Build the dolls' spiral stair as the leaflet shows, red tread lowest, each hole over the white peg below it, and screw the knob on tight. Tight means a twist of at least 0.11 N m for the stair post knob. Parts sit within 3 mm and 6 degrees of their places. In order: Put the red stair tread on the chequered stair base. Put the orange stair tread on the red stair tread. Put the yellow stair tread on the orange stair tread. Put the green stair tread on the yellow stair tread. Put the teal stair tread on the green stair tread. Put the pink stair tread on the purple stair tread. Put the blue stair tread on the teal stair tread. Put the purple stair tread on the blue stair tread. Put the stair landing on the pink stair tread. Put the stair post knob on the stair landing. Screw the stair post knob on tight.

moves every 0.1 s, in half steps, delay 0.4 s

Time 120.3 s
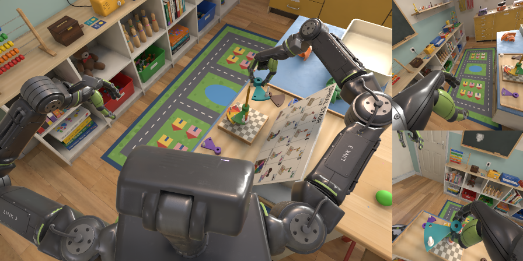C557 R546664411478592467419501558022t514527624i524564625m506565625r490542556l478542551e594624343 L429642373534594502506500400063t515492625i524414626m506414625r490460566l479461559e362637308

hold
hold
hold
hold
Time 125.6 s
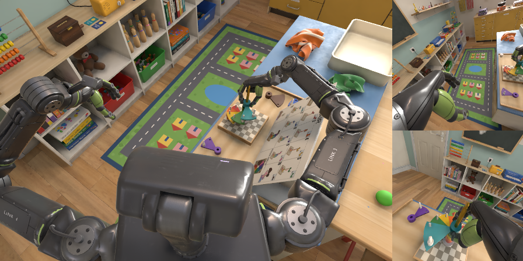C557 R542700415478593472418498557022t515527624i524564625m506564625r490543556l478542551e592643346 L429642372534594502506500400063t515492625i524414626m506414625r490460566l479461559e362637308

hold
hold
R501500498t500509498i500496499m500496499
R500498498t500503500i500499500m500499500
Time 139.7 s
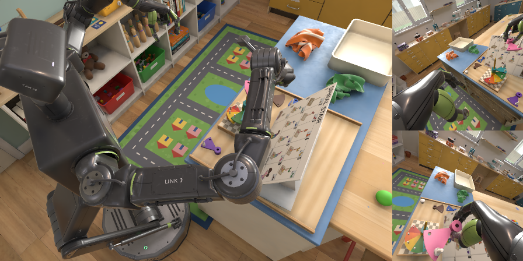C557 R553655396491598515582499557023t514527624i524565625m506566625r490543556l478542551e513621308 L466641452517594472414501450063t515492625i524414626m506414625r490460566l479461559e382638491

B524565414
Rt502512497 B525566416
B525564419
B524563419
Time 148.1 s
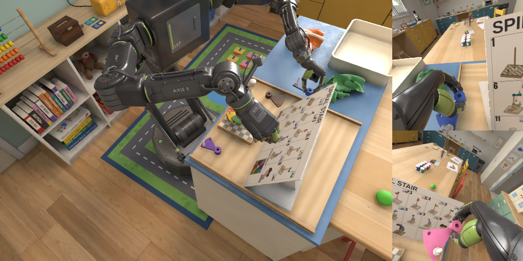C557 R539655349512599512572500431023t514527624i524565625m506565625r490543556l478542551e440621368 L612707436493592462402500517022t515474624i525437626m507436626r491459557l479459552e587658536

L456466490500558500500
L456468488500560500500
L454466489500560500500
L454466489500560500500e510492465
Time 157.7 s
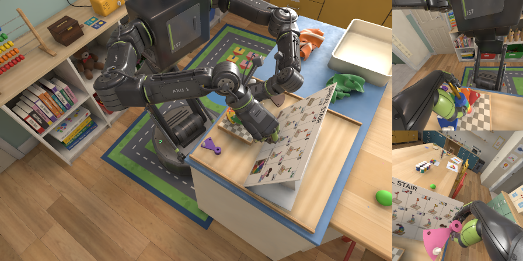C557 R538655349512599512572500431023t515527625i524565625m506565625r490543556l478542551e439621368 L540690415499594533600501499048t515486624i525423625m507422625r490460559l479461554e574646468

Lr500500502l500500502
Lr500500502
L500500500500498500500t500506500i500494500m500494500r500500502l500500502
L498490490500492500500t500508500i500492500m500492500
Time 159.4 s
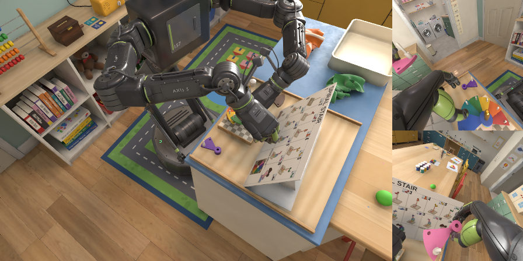C557 R539655349512599512572500431023t515527625i524565625m506565625r490543556l478542551e439621368 L537684396476594523568500574062t515492624i524415626m507415625r490460566l479461559e579641475

L467516484498446500500e479426483
L468518489500450500500e472430478
L469514493500452500500e476462477
L467514494500450500500e483502475
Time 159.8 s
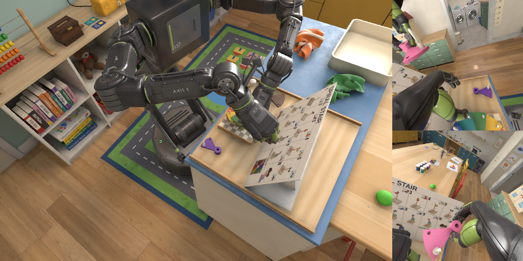C557 R538655349511599512572500431023t515527625i524565625m506565625r490543556l478542551e440621368 L532688389469594510527499596062t515492624i524415626m507415625r490460566l479461559e580636478

L467516492498448500500
L465518492498444500500
L461520493498440500500
L461524493498438500500e448518441
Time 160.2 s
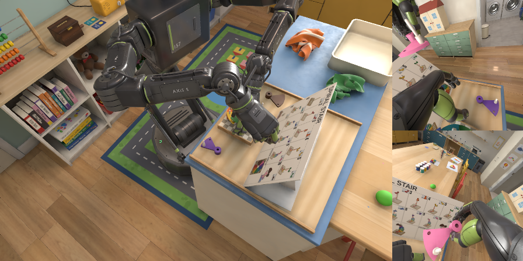C557 R538655349512599512572500431023t515527625i524565625m506565625r490543556l478542551e440621368 L526691385468595497490499599062t515492624i524415626m507415625r490460566l479461559e576623474

L463530493498438500500e439522437
L470534495500440500500e443542444
L474538496500440500500e447576452
L481542499500438500500e444598458
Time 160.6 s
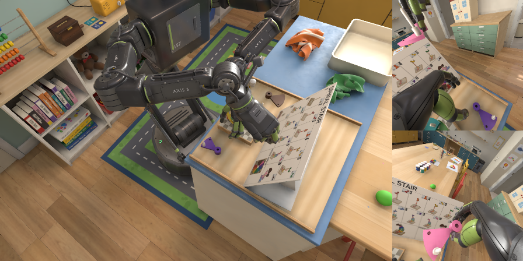C557 R539655349512599512572500431023t515527625i524565625m506565625r490543556l478542551e440621368 L519694383471594486456500590062t515492624i524415626m507415625r490460566l479461559e570627465

Rt500512497i500494498m500495498 L488544501498438500500e443608471
L493552504498440500500e440614482
L497556503500444500500e436604491
L499560504500462500500e448584499
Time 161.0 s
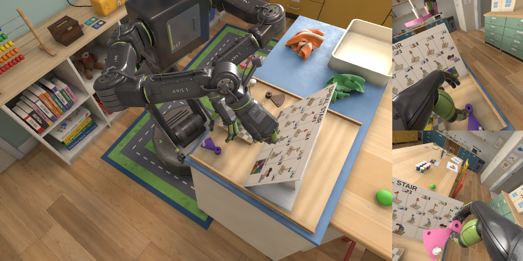C557 R538656349512599512572500431023t515527625i524565625m506565625r490543556l478542551e440621368 L512702380482594472417501556062t515492624i524415626m507415625r490460566l479461559e558638453

L501550504500480498500e468558506
L503530503e485532506
L500512502
hold
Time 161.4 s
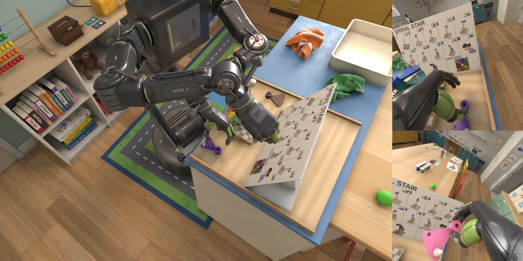C557 R538655349512599512572500431023t514527625i525564625m506565625r490543556l478542551e440621368 L510712380495594467401500515062t515492624i524415626m507415625r490460566l479461559e545661448

hold
hold
hold
L499528502t500487500i500512500m500512500e494526510
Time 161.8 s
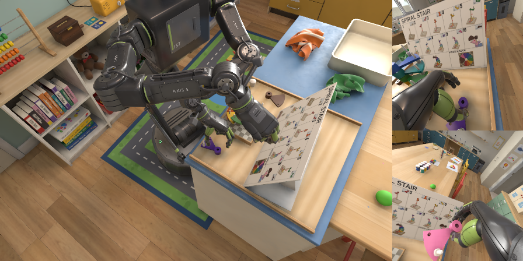C557 R538655349512599512572500431023t514527625i525564625m506565625r490543556l478542551e440621368 L511719380499594466400501506062t515492624i524415626m507415625r490460566l479461559e540669449

L501554504e488544517
L501558504500500502500t500488500i500512500m500512500e486546518
L501546504t500490500i500513500m500513500e490538517
Rt502512497 L501532504t500490500i500513500m500512500e492524510
L500516502t500490500i500506500m500506500
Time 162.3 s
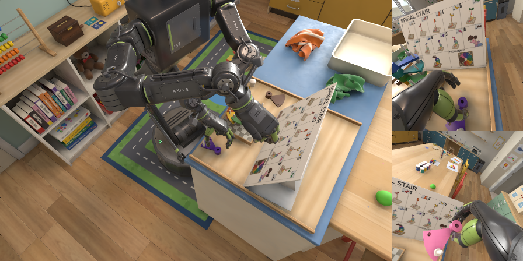C557 R538655349512599512572500431023t514527625i525564625m506565625r490543556l478542551e440621368 L511720380499594466400502507062t515492624i524415626m507415625r490460566l479461559e540672450

L500508502t500500499m500501499
L499506502t500495498i499502499m500503498r500500499l500500499
Lt500491497i499506498m499506497r500500497l501500497
Lt500488497i499506498m499507498
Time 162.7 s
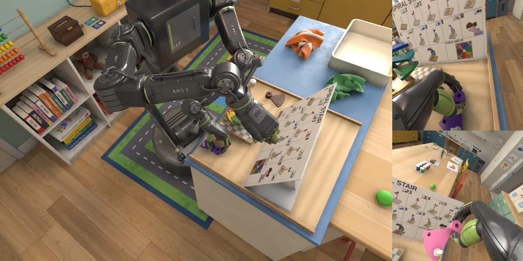C557 R538655349512599512572500431023t514527625i525564625m506565625r490543556l478542551e440621368 L511731380498594467400500507026t515475625i524435626m507434626r490460566l479461559e537680453

Lr500500497
Lt500488497i499506498m500507498r500500497l501500498
L500496502l500500498
L500476502r500500497l500500498
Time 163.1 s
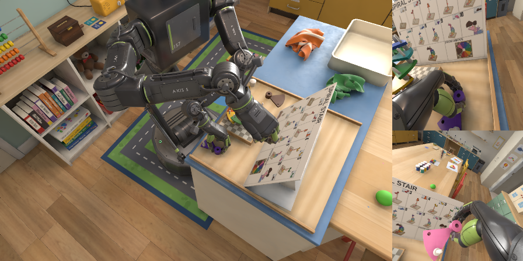C557 R538655349512599512572500431023t514527625i525564625m506565625r490543556l478542551e440621368 L511732380498594466400501507024t515474624i524436626m507435625r490460565l479461558e537680453

L500450502r500500497l500500498
L501422504500506500500
L502404508500518500500r500499498l500499498e537454491
L507410511500536500500e558450502
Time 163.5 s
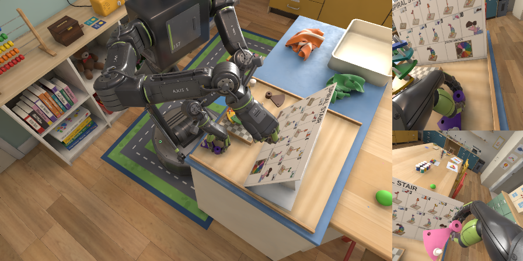C557 R538655349512599512572500431023t514527625i525564625m506565625r490543556l478542551e440621368 L510731380498594467400501507023t515474624i523437625m506435625r490460561l479461555e537680453

L509424510500552500500e576442514
L509436512500560500500r499499499l500499499e582434521
L508442515500560500500e578440530
Rt503512497i498494499 L508444516500560500500e569456538
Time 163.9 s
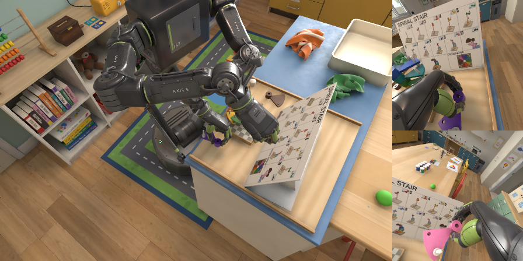C557 R538655349512599512572500431023t514527625i525564625m506565625r490543556l478542551e440621368 L510714381495594467401501516022t515474624i523437625m506435625r491460558l479460553e542674452

L510442514500560500500i500505499r500499499l500499499e564458542
L510442514500560502500
L510442514500560502500
L510442516500562500500
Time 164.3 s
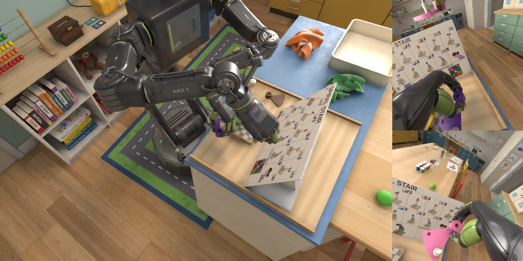C557 R539655349512599512572500431023t515527625i525564625m506565625r490543556l478542551e440621368 L512700383482594472418501557022t515474624i523437625m506435625r490459557l478459552e558661457

L510444516500560500500
Rt500512497i499493498 L512444516500560502500
L512444516500560502500
L515446519500562500500
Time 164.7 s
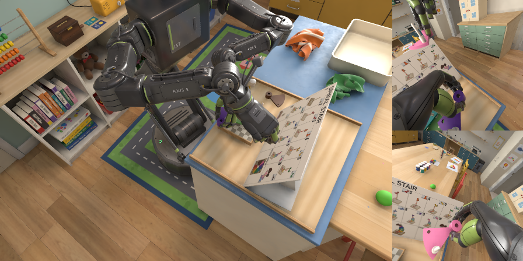C557 R538655349512599512572500431023t516527625i524565626m506565625r490543556l478542551e440621368 L513687386471594484451500587022t515474624i524437625m506435625r490458556l478458551e571653466

L520450524500562500500
L526458529500562500500
L529464534500562500500
L534474539500562500500
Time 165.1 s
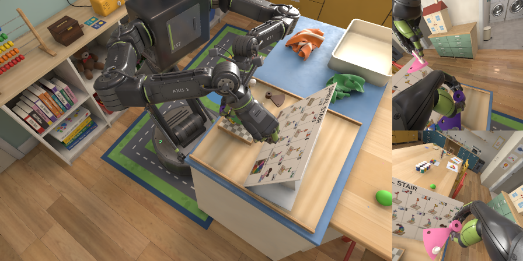C557 R538655349512599512572500431023t515527625i524565626m506565625r490543556l478542551e440621368 L515674390466594499495499600022t515474624i524437625m506435625r490458556l478458551e577647473

L539482540500562500500
L541490539500560500500
L541496541500560500500
L542500543502562500500
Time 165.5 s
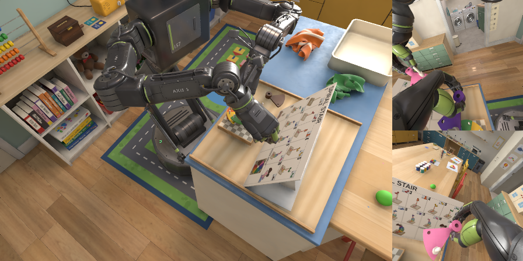C557 R538655349512599512572500431023t515527625i524565626m506565625r490543556l478542551e440621368 L522665397469594514540499592022t515474624i524437625m506435625r490458556l478458551e579646475

L542502543502562500500e489486482
L544506543500552500500
L541510541500540498500
L527522526501524498500
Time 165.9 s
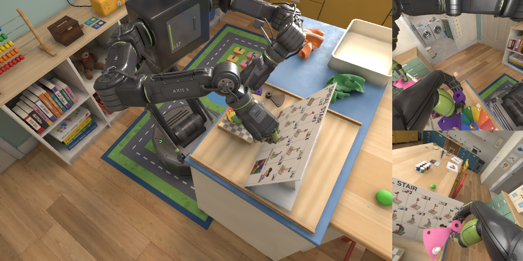C557 R539655349512599512572500431023t515527625i524565626m506565625r490543556l478542551e440621368 L530663405477594525572500569022t515474624i524437625m506435625r490458556l478458551e578647474

L509532510
L499524502
Rt500512497 L499510502
hold
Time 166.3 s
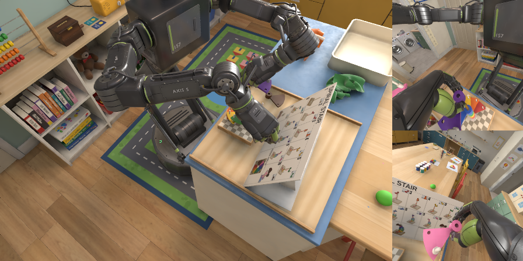C557 R538655349512599512572500431023t515527625i524565626m506565625r490543556l478542551e440621368 L540664414488594532594500535022t515474624i524437625m506435625r490458556l478458551e578646473

hold
L499504504496496499500
L499508504491494498500
L499512504
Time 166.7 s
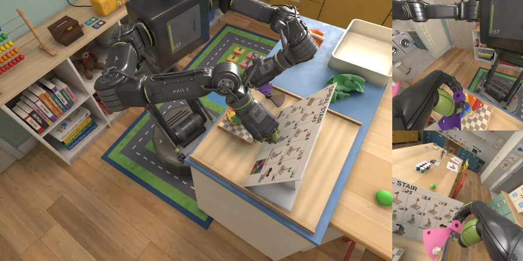C557 R538655349512599512572500431023t515527625i524565626m506565625r490543556l478542551e440621368 L541668415489594533594499533022t515474624i524437625m506435625r490458556l478458551e577648473

L499516504t502488497r500499499
L499520502498500500500
L499520502
L499520502
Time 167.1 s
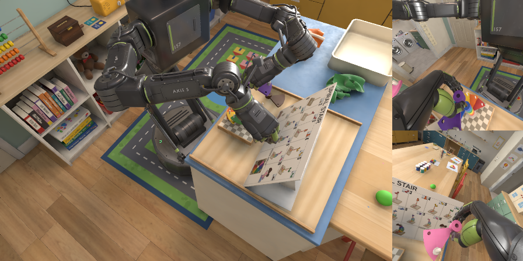C557 R539655349512599512572500431023t515527625i524565626m506565625r490543556l478542551e440621368 L541669415489595529594500535022t515474624i524437625m506435625r490458556l478458551e579649475

L499520502
L499524502
L499526502
L499528502
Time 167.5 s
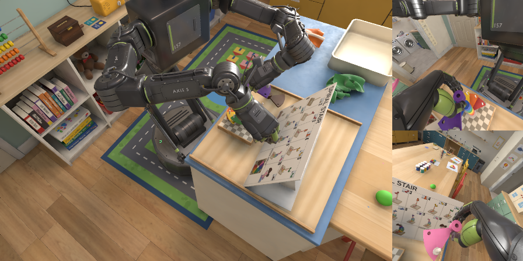C557 R538655349512599512572500431023t515527625i524565626m506565625r490543556l478542551e440621368 L541673415489595528594500535022t516474624i524437625m506435625r490457556l478458551e579652476

L500526502
L499516502
L499506502
hold
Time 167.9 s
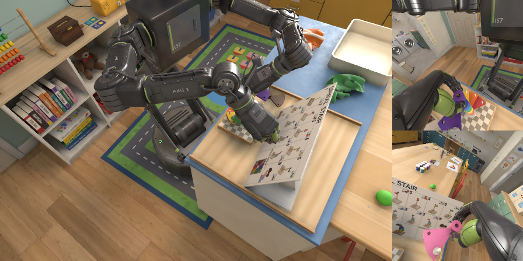C557 R538655349512599512572500431023t515527625i524565626m506565625r490543556l478542551e440621368 L541678415489595528594500535022t516473624i524437625m506435625r490457556l478458551e579654477

hold
hold
L499502502500502500500
L499506502500504500500
L499506502500506500500
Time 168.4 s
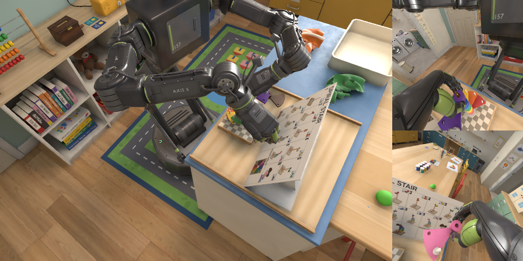C557 R538655349512599512572500431023t515527625i524565626m506565625r490543556l478542551e440621368 L541680415489595528594500535022t516473624i524437625m506435625r490457556l478458551e579656478

L499504502500506500500
L500504502
L500506502
L499508502
L499508502500502500500t500488497i498506498
